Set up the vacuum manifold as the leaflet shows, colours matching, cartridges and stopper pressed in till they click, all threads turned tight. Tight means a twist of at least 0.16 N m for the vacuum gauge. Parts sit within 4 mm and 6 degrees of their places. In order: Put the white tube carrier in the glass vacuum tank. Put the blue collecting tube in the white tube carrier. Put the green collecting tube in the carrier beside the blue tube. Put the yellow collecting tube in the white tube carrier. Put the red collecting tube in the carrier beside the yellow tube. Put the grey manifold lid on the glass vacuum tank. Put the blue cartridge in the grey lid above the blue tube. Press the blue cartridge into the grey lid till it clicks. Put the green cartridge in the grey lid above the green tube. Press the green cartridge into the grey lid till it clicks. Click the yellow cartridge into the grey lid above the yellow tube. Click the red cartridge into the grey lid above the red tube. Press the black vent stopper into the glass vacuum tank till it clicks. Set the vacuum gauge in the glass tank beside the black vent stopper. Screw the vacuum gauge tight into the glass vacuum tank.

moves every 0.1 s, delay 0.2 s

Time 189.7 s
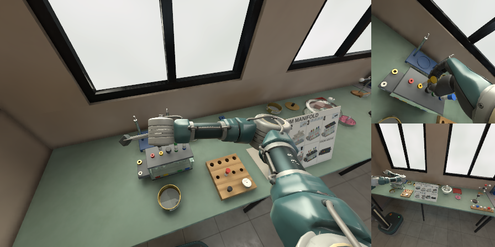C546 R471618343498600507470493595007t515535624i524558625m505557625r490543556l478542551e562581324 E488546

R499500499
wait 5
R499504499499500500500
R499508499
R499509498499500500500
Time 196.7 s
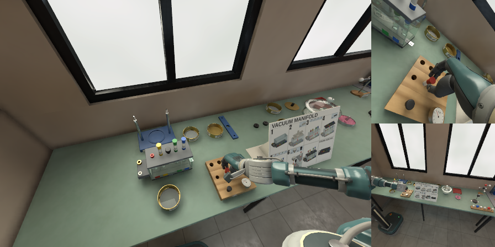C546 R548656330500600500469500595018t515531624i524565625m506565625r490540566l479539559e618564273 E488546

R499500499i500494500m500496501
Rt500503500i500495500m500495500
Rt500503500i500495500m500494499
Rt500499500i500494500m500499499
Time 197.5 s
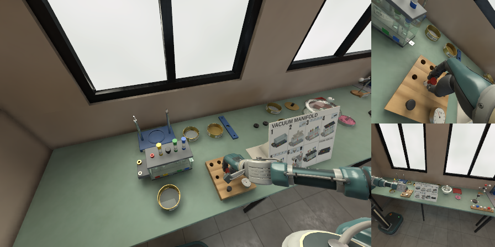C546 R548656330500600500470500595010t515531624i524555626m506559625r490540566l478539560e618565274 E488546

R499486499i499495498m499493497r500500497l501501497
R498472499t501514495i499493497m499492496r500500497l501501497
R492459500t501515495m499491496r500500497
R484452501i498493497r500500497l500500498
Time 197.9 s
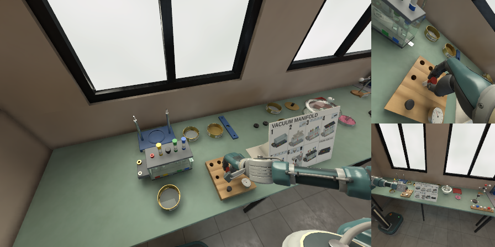C546 R547651330500600500470500595008t516534624i524556625m506558625r490540562l479540556e619562272 E488546

R472453502r500500497l500500498
R462458503l500500498
R455464504t501516494m500491496r500501497l500501498
R453467505t501517494i498492497l500501498e480516541
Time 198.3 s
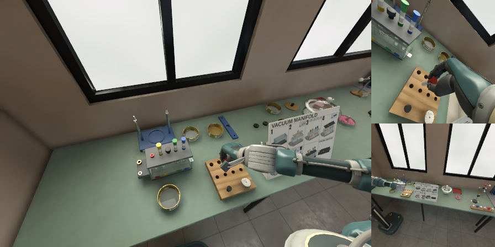C546 R538633331500600500470500595007t516534624i524556625m506558625r490540559l479540553e618562274 E488546

R451469505
R450470506t501518494i498491497m500490496r499501499l500501499
R449472505499500500500t500516495i499492497m500491496
R449473505t500515495i499493497r499501499
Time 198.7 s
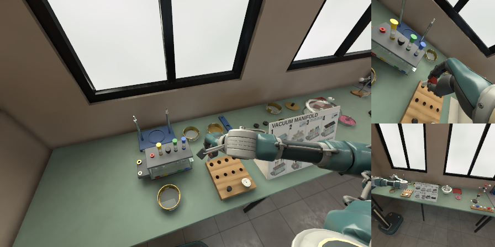C546 R519619334500600500470500595007t516535624i523556625m506558625r490541557l479541551e608569293 E488546

R449473505r500502499
R449474504
R449474504e448496539
R448474505e447491535
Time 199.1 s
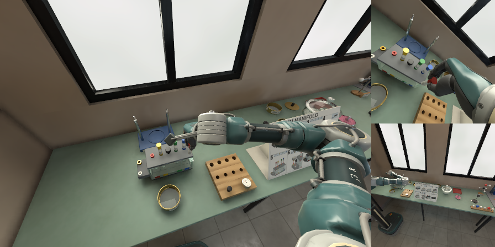C546 R499609336500600500470500595007t516534624i524556625m506558625r490543556l478542551e589572313 E488546

R448476505
R447481505
R447493505
R450506505
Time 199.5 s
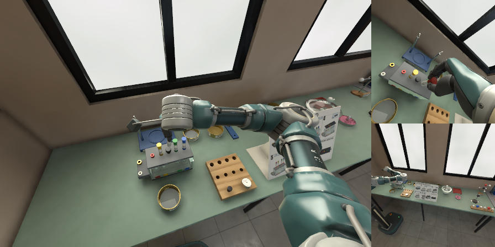C546 R478599338500600499470501595007t516534624i524556625m506558625r490543556l478542551e566569325 E488546

R462526503t500516495m499490495
R475540502t501518494i498492498m499489495e482518499
R489540500t501520492i498491497m499488494
R496529499t501521492m500487494
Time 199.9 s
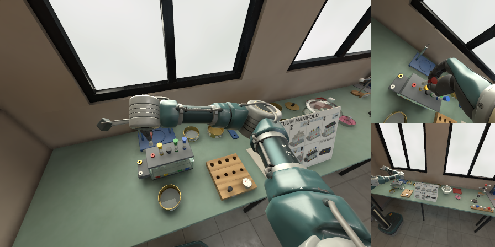C546 R462608340500600499470501595007t516535624i524556625m506558625r490543556l478542551e552573328 E488546

R499516498i498490496
hold
R499500499
hold
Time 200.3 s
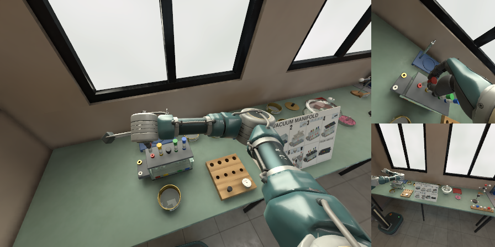C546 R461616340500600500470500595007t516535624i524556625m507558625r490543556l478542551e551577327 E488546

hold
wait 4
R499505498504500496500
R498509497507500493500
R497508497
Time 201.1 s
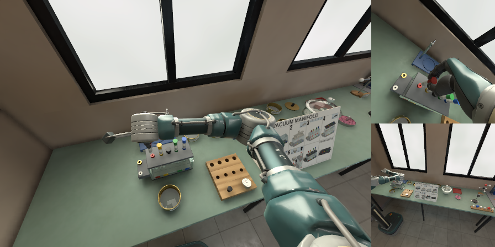C546 R461616340500600500470500595007t516535624i524556625m507558625r490543556l478542551e550577327 E488546

R498503498502500498500
hold
Ri498491497m498486493
hold
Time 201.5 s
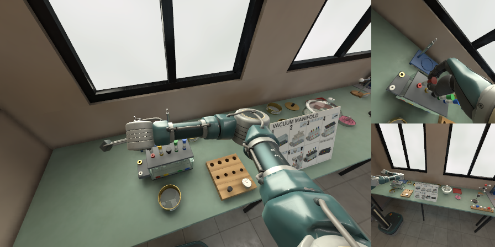C546 R461619340506600506470496595007t516535624i524556625m507558625r490543556l478542551e548578327 E488546

hold
hold
hold
hold
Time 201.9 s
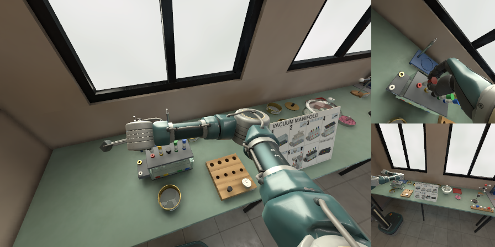C546 R461619340506600506470496595006t516535624i524555625m505557625r490543556l478542551e548578327 E488546

R499501498500500501500
R499502498500500502500
R499502498
hold
hold
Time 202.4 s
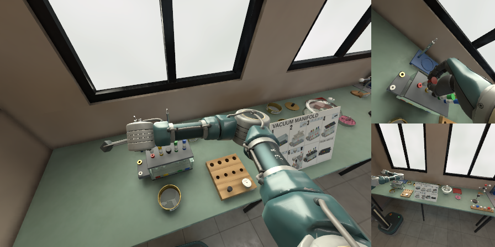C546 R461619340504600506470496595006t516535624i524555625m505557625r490543556l478542551e549578327 E488546

hold
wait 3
Rt500520492m501487492
hold
hold
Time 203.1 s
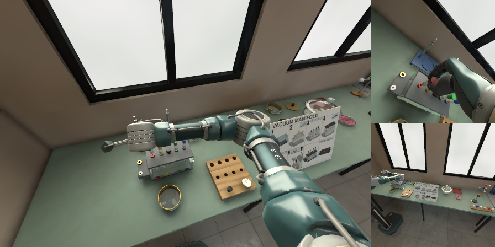C546 R460619340504600506470496595006t516535624i524555625m505557625r490543556l478542551e548578327 E488546

R499503499499500501500
R500506499
R500508499
R499508498
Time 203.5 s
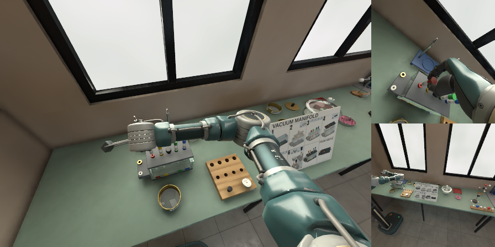C546 R461621340503600505470496595007t515534624i524555625m508558625r490543556l478542551e549579327 E488546

R499507498
R499508498
hold
hold
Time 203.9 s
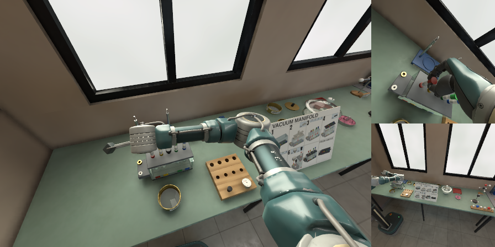C546 R460623340503600505470496595007t515534624i524554625m508558625r490543556l478542551e549581327 E488546

hold
R501508499
R501510498
R502512498
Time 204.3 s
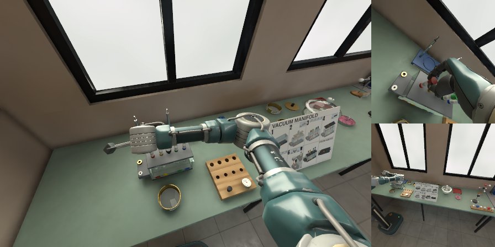C546 R460623340503600505470496595007t515534624i524554625m508558624r490543556l478542551e549581327 E488546

R502513498t503521493i498493497
Rt503522492i497491496m498489496
R501509498
hold
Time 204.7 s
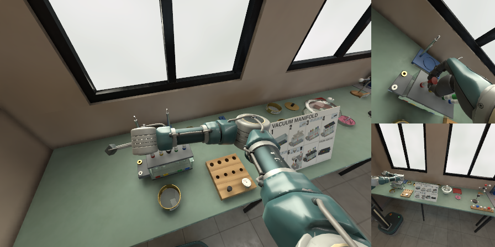C546 R460624340502600506470495595007t514534624i524554625m507558624r490543556l478542551e550582327 E488546

hold
R500505499
R500501498499500500500t503517495i499493498m499491497e501497501
R499500499t501506498i500498499m500497499
Rt500499500i500501500m500500499
Rt500499500m500501500
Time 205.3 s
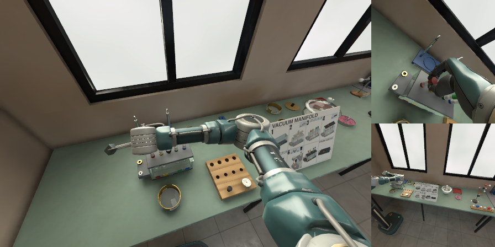C546 R460624340502600505470496595007t514534624i524555625m506559625r490543556l478542551e550581327 E488546

R500500498t500499500i499502500m500502500
Rt500498500i500503500m500503500
Rt500495500i500508500m500506500r500499501l500499501
Rt501491500i500515500m500510500r500499502l501498503
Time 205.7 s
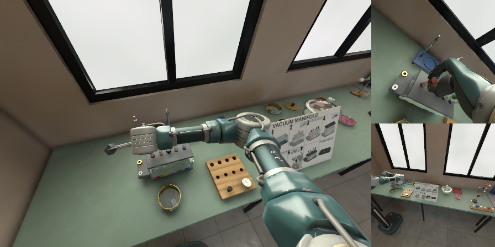C546 R460624340502600505470496595012t514532624i523557625m506561625r490543556l478542551e550581326 E488546

Rt501493500i500513500m500508500r500498506l501498505
Ri500507500m500504500r500499504l500500504
R499498499i500501500r500497504l500499503
R499486499r500498504l500500502
